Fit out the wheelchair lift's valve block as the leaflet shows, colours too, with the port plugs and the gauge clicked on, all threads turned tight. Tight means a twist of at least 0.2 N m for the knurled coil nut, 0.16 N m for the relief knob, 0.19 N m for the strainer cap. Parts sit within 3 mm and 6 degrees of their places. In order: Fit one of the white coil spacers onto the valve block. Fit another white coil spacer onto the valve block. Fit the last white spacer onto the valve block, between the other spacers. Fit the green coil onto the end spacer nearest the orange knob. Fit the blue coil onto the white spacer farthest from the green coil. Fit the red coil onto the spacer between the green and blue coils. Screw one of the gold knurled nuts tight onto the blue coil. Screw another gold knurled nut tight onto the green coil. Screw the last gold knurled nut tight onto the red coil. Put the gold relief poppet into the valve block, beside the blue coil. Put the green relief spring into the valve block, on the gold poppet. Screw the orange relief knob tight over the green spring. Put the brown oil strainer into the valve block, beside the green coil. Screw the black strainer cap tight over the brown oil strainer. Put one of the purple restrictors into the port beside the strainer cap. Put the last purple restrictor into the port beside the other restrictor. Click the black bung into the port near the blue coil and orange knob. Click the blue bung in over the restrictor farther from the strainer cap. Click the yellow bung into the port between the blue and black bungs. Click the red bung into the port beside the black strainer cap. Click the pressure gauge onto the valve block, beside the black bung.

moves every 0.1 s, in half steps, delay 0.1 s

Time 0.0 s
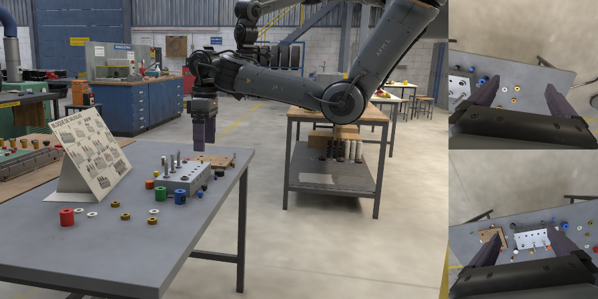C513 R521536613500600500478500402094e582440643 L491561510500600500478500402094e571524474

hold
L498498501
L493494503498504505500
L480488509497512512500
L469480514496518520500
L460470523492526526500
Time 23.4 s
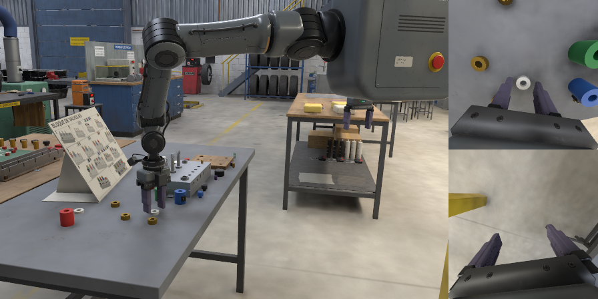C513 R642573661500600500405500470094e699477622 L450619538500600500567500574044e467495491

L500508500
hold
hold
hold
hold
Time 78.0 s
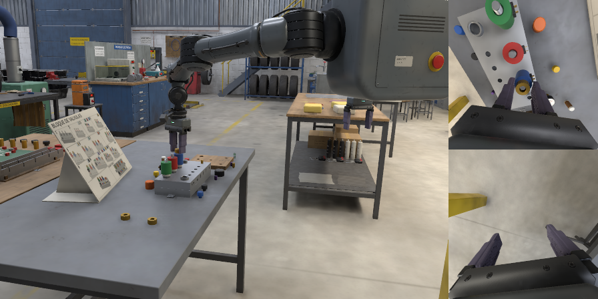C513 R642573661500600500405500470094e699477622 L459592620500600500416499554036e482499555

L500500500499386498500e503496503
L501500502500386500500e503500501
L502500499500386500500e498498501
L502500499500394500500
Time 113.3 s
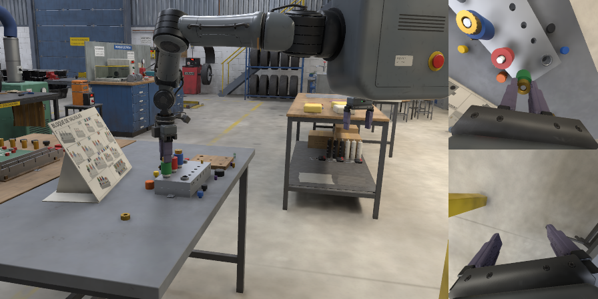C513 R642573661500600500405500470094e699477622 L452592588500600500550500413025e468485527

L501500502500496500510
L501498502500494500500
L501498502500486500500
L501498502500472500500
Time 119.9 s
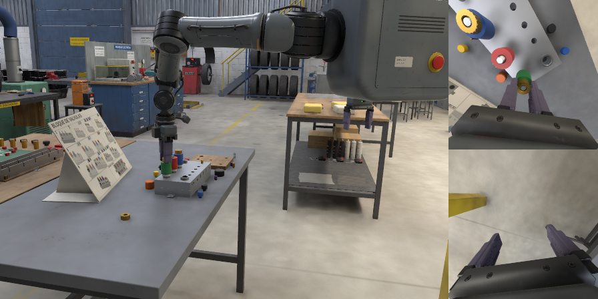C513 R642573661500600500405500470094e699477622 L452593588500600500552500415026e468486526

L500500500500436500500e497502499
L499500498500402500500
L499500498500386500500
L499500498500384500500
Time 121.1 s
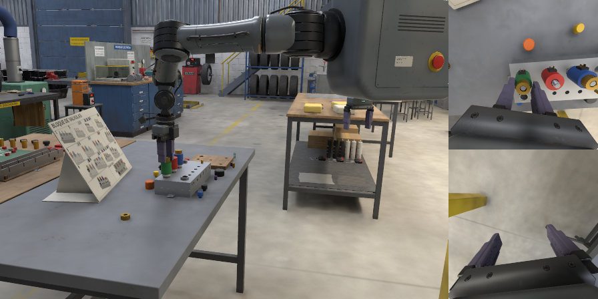C513 R642573661500600500405500470094e699477622 L452593589500600500536500593035e467492524

L500500500500384500500
L500500500500386500500
L499500498499386498500
L500500500500384500500
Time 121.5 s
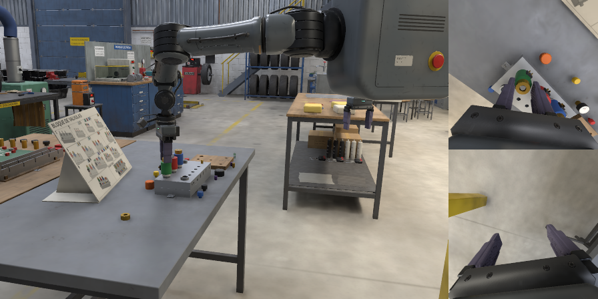C513 R642573661500600500405500470094e699477622 L452593589500600500451500587035e467494523

L500500500500384500500
L500500500500384500500
L500500500500384500500e499504503
L501500502500386500500
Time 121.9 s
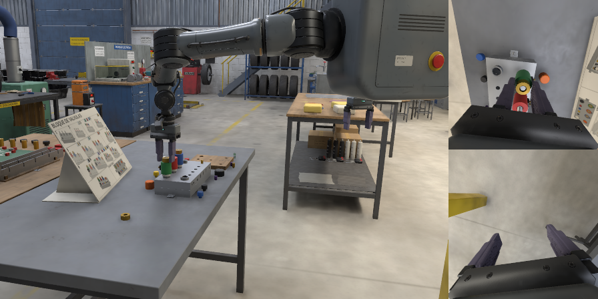C513 R642573661500600500405500470094e699477622 L452593588500600500402500517035e468497522

L501500502500386500500
L502500499499392498500
L500500500500432500500
hold
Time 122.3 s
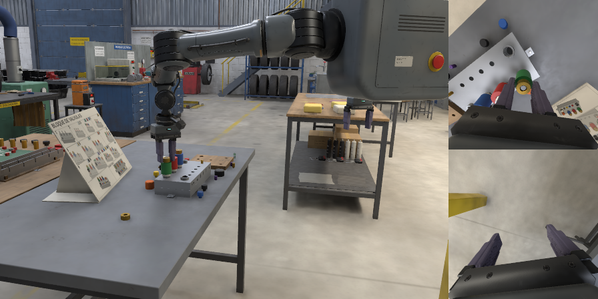C513 R642573661500600500405500470094e699477622 L452593589500600500422500437035e468498522

hold
hold
L500500500500502500481
L500500500500506500500
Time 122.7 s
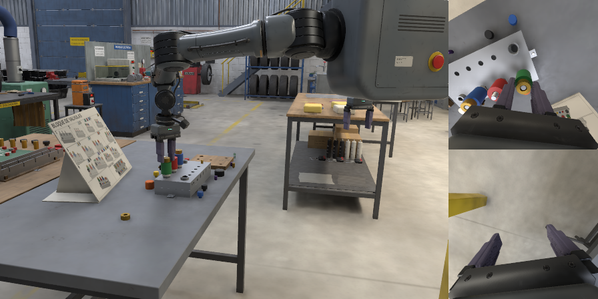C513 R642573661500600500405500470094e699477622 L452593589500600500429500430035e468498522

L500500500500514500500
L500500500500528500500
L500500500500564500500
L500500500500598500500e498488505
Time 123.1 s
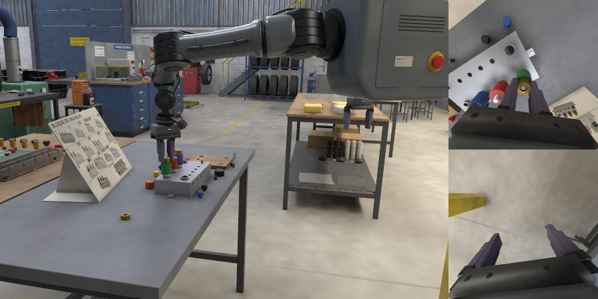C513 R642573661500600500405500470094e699477622 L452593589500600500417500444026e468498522

L500500500500612500500
L500500500500616500500
L500500500500616500500
L500500500500616500500
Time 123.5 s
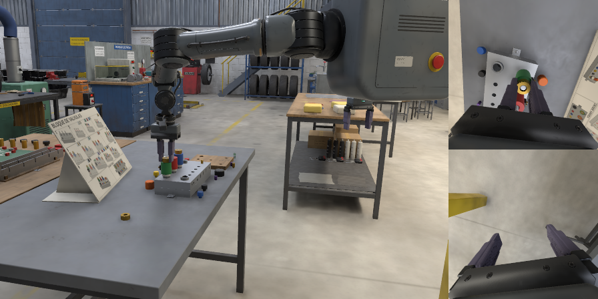C513 R642573661500600500405500470094e699477622 L452593589500600500403500525025e468496523

L499500498500614500500e498488505
L497500499500614500500
L497500499500616500500
L498500501500616500500
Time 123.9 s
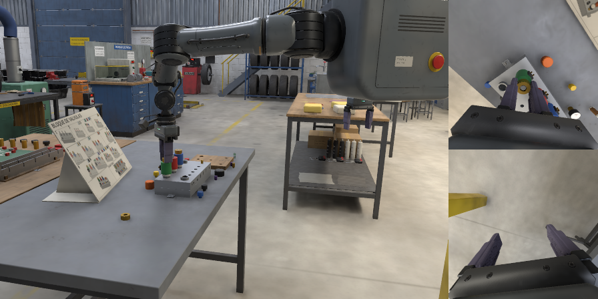C513 R643573661500600500405500470094e699477622 L452593589500600500457500590025e467494523

L498500501500616500500
L498500501500610500500e501486506
L498500501500582500500
L498500501501554502500
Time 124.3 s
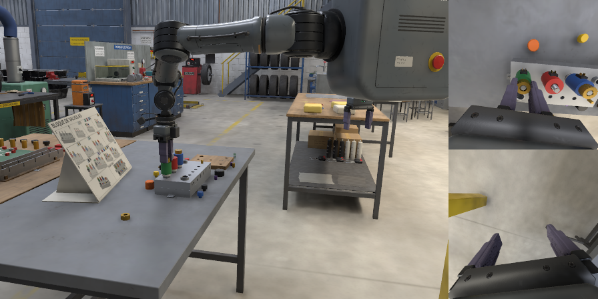C513 R642573661500600500405500470094e699477622 L452593588501600500538500592025e467492524

L498500501501542502500
L498500501500538500500
L498500501500538500500
L498500501500544500500
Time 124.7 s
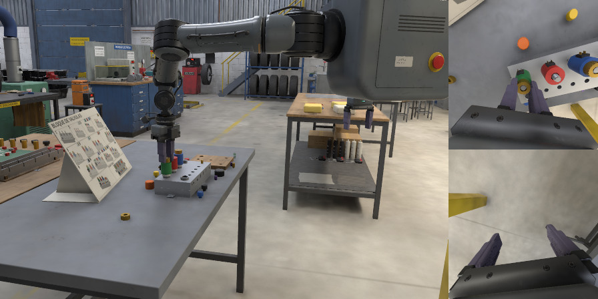C513 R642573661500600500405500470094e699477622 L452593588500600500566500575025e467491524

L499500503500570500500
L499500503500598500500
L499500503502612499500e501482506
L499500503502616499500
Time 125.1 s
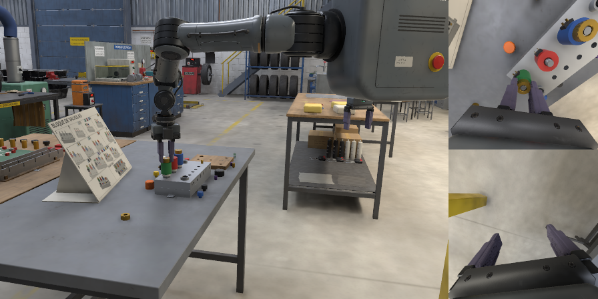C513 R642573661500600500405500470094e699477622 L452593588500600500597500525025e467490525

L499500503500616500500
L499500503500610500500
L500500500502584499500
L497500499502556499500
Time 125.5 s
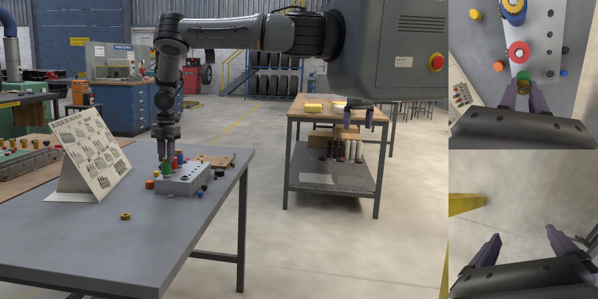C513 R643573661500600500405500470094e699477622 L452593589500600500584500445026e468487526

L497500499500542500500
L500500500500486500500
L501500502500470500500
hold
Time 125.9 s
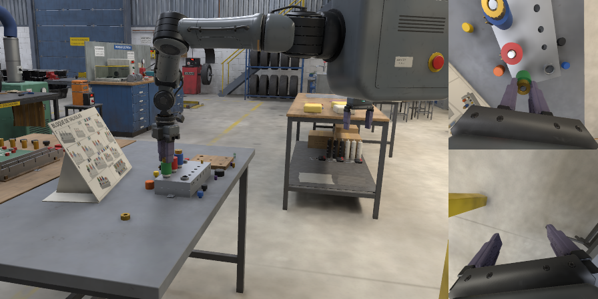C513 R642573661500600500405500470094e699477622 L452593589501600501579500439026e468487526

hold
hold
L498500501500532500500
L497500499498564501500
L497500499499568503500
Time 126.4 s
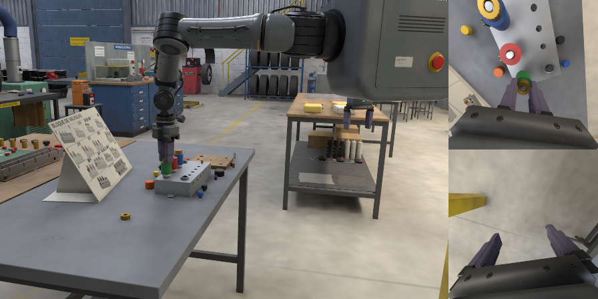C513 R642573661500600500405500470094e699477622 L452593589501600500569500427026e468487526

L498500501501560502500
L501500502500552500500
L501500502500544500500
L501500502500528500500
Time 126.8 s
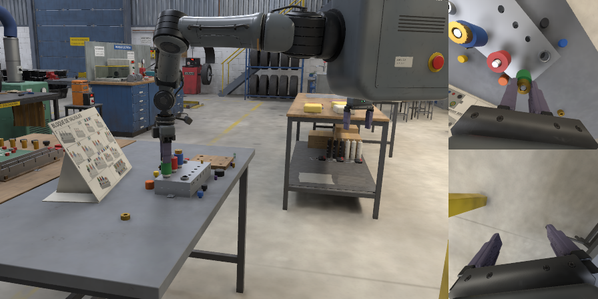C513 R642573661500600500405500470094e699477622 L452593588500600500532500405026e468486527

hold
hold
L500500500500502500515
hold
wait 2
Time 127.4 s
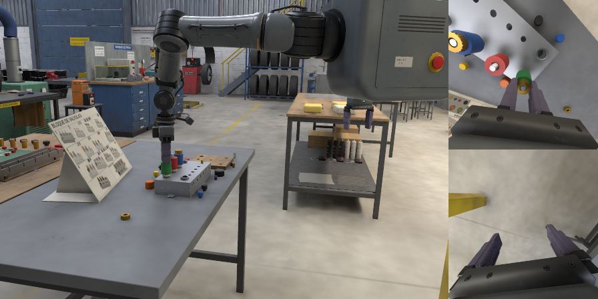C513 R642573661500600500405500470094e699477622 L452593588500600500525500403026e468485527

hold
hold
L500494500
L500472500e499482494
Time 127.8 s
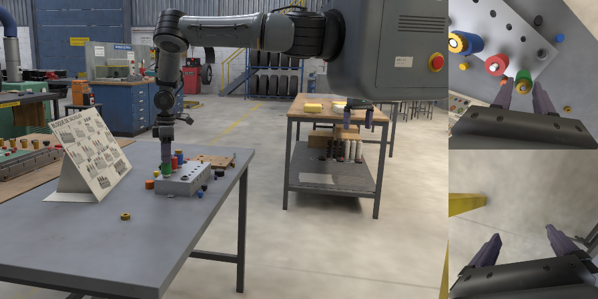C513 R642573661500600500405500470094e699477622 L452593588500600500524500403041e468485527

L499454498500496500500
L493460485500482500500
L489480466500464500500
L482498442500438500500
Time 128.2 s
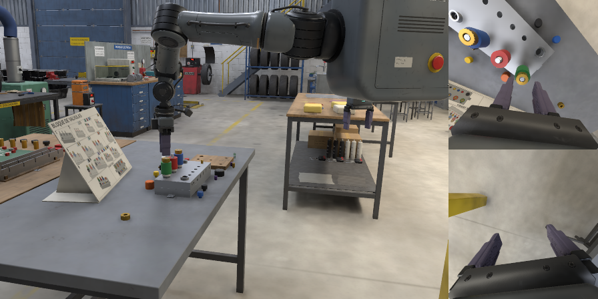C513 R642573661500600500405500470094e699477622 L451585586499600500533500406041e467482524

L476510428500418500500
L472516420499408498500
L472516420500406500500
L472518420500406500500
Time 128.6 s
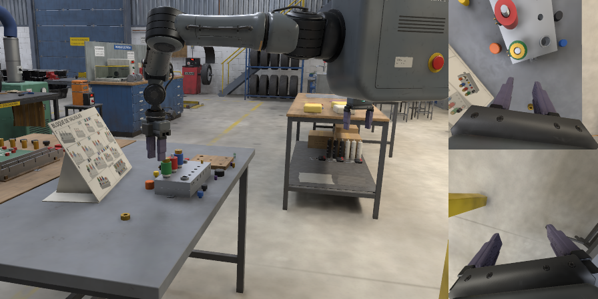C513 R642573661500600500405500470094e699477622 L445587571500600500582500443041e466485510

L475518421500408500500
L474518419500408500500
L472518420500406500500
L472522420500406500500
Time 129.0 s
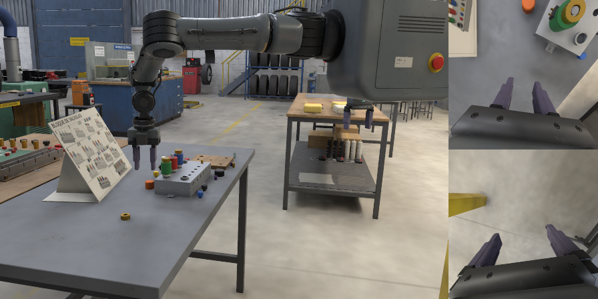C513 R642573661500600500405500470094e699477622 L439591553500600500599500511041e466489495

L474522424500406500500
L476528423500406500500
L476532428500408500500
L477544436500410500500
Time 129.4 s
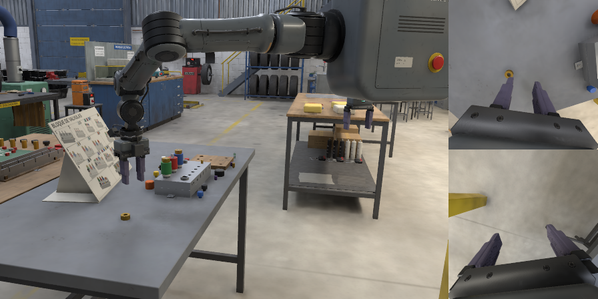C513 R642573661500600500405500470094e699477622 L434597536500600500568500574041e469491484

L482554447498416501500
L490558469499444503500
L496554491501476502500
L500544500
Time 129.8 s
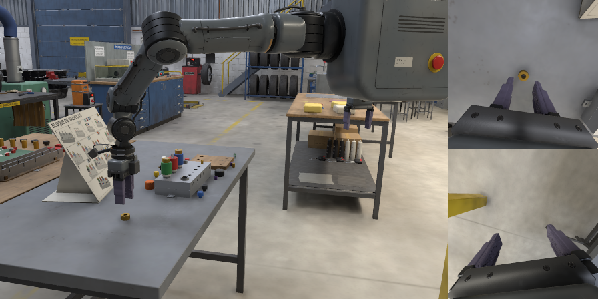C513 R642573661500600500405500470094e699477622 L430608527500600500523500597041e469491483

L500534500500498500500
L500518500
L500506500
hold
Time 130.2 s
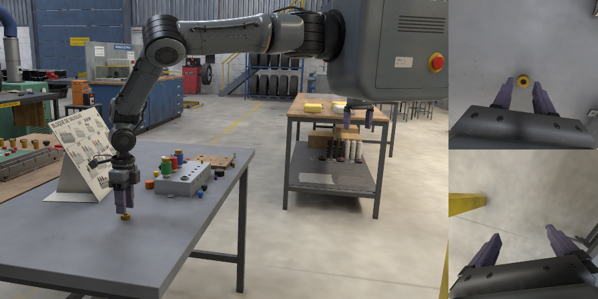C513 R642573661500600500405500470094e699477622 L430615527500600500521500598041e468493488

L500500500
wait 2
L500514500
L500528500
L500528500
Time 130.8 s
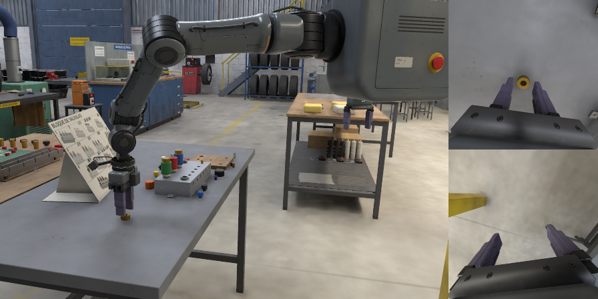C513 R642573661500600500405500470094e699477622 L430617527500600500521500598041e467493489

L499520498
L500512500
hold
hold
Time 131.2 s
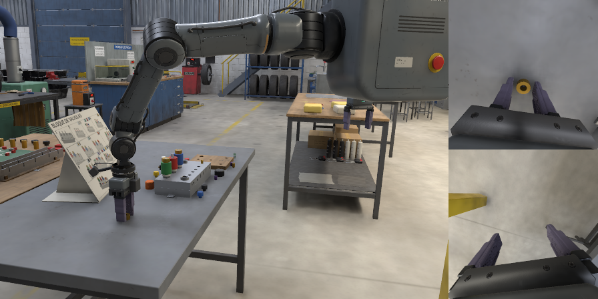C513 R642573661500600500405500470094e699477622 L430621527500600500521500598041e467494493

hold
hold
L500500500500500500475
hold
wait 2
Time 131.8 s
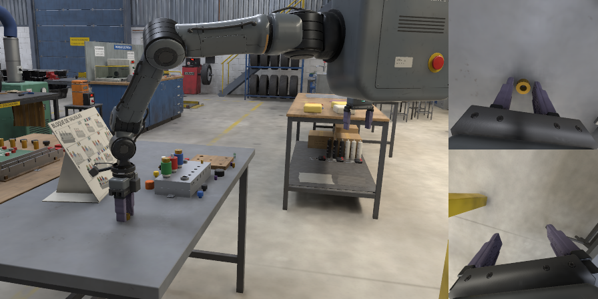C513 R642573661500600500405500470094e699477622 L430621527500600500521500598032e467494493

hold
hold
L501486502500492500500
L502460505500478500500
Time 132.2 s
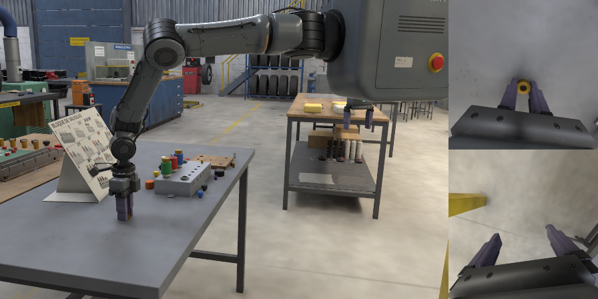C513 R642573661500600500405500470094e699477622 L430620527500600500521500598026e467494493

L506438523500456500500
L514428551500428500500
L523430575500412500500
L527442589499408498500
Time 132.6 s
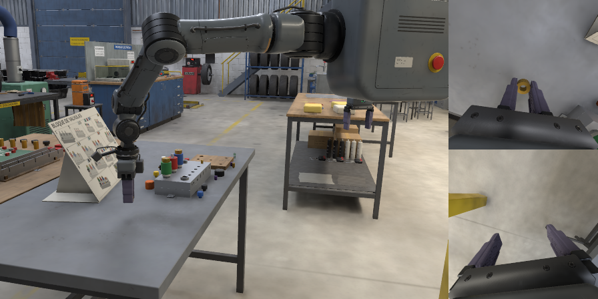C513 R642573661500600500405500470094e699477622 L433607534499600501479499598026e468492487

L529452597499406498500
L530458599500406500500
L532460600500406500500
L532462600499406498500
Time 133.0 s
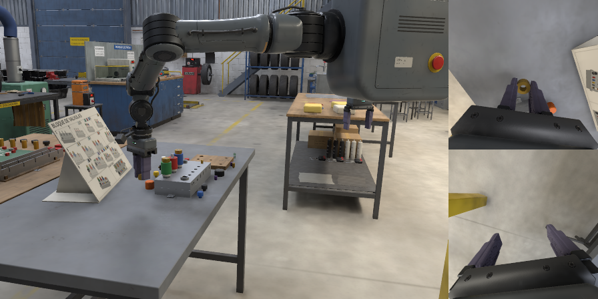C513 R642573661500600500405500470094e699477622 L438597552499600500426499567026e466491495

L531464600499406498500
L531464600500406500500e498488578
L532464600500406500500e503488580
L531462600500406500500
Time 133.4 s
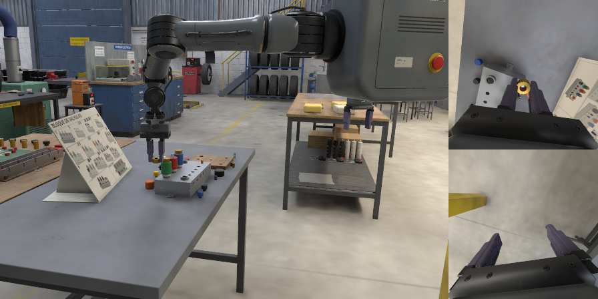C513 R642573661500600500405500470094e699477622 L447588577500600500400500493026e466490511

L531470598500408500500
L531476598500410500500
L527490582500422500500
L517508556500446500500
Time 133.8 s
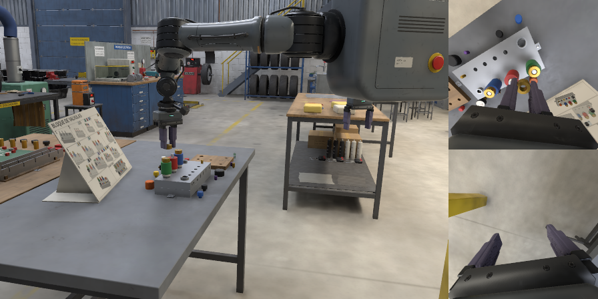C513 R642573661500600500405500470094e699478622 L454582599500600500427500431026e469490529

L509524529501470502500
L503530512501488502500
L501524502
L499512498
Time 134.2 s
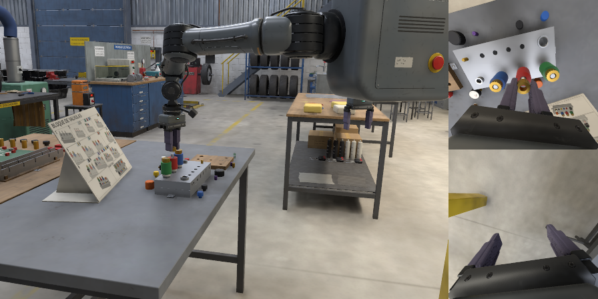C513 R642573661500600500405500470094e699478622 L456587604500600500443499418026e472493538

hold
hold
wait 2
L498504501
L498508501
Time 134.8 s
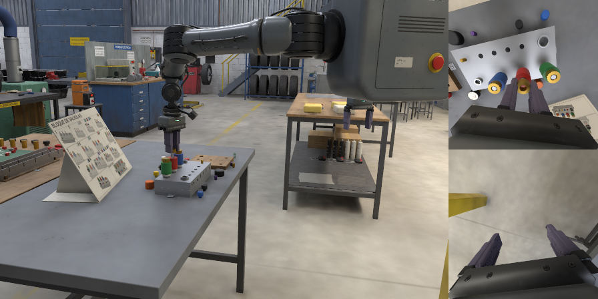C513 R642573661500600500405500470094e699478622 L455588604500600500442500418026e472493538

L500512500
L502512499
L500512500
L500512500
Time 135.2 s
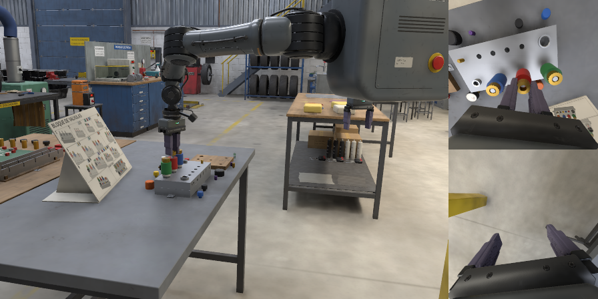C513 R642573661500600500405500470094e699478622 L455590604500600500442500418026e472494538

hold
L498504501
hold
hold
L500502500500522500500e500492504
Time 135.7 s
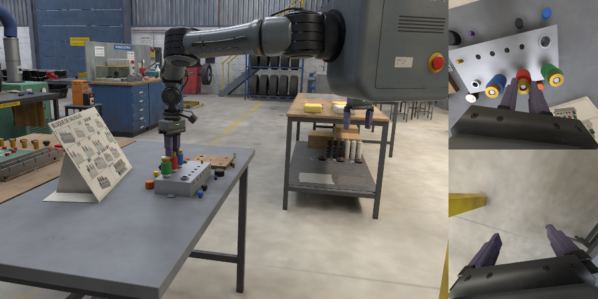C513 R642573661500600500405500470094e699478622 L456591604500600500442500418026e472495538

L500500500500548500500
L500500500500576500500
L500500500500598500500
L500500500500608500500e499484507
